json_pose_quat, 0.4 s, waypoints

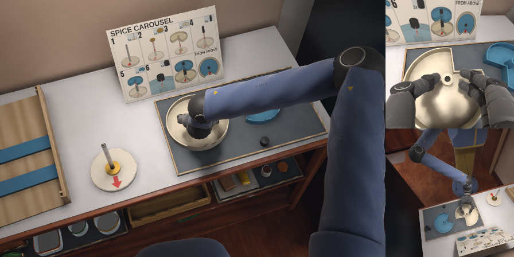R 863 -144 83, 63 -10 -77, -9 -99 6, 42, tips 0 -33 177, 15 31 178, -15 32 178. Base. Camera 74 -7 1339, 50 -7 -86, -15 -99 0
{"arm": {"position": [0.863, -0.144, 0.083], "rotation": [0.041, 0.939, -0.032, 0.339], "gripper": 0.042, "thumb": [0.000, -0.033, 0.177], "index": [0.015, 0.031, 0.178], "middle": [-0.015, 0.032, 0.178]}, "base": [0.000, 0.000, 0.000]}

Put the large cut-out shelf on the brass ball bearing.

{"arm": {"position": [0.868, -0.144, 0.042], "rotation": [0.040, 0.939, -0.031, 0.339], "gripper": 0.041, "thumb": [0.000, -0.033, 0.176]}}
